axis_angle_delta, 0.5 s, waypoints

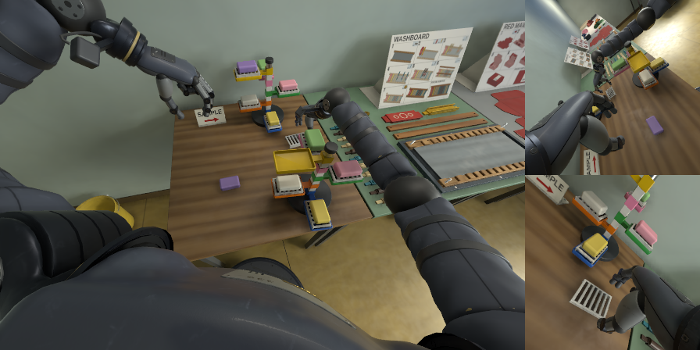R 689 30 869, 0 -1 -100, 81 58 -1, 70, tips 15 4 125, 23 89 126, 6 89 125, -10 40 66, -22 39 60. L 404 293 1102, 0 0 -100, -56 83 0, 44, tips 15 -17 124, 24 -76 125, 6 -76 125, -10 -40 66, -21 -39 59. Base. Head 18 57. Camera 117 23 1376, 51 17 -84, 31 -95 0

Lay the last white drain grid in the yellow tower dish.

right position: 0.3 0.3 -0.2; rotation: 0.63 -0.66 -0.40 0.5; gripper: 7.1; index: 0.0 0.0 0.0; middle: 0.0 -0.1 0.0; ring: 0.0 0.0 0.0; little: 0.0 0.0 0.0
left position: 2.0 8.5 0.0; rotation: 0.01 0.00 1.00 32.4; gripper: 4.4; thumb: 0.0 0.0 0.0; little: 0.0 0.0 0.0
base: 0.0 0.0 0.0
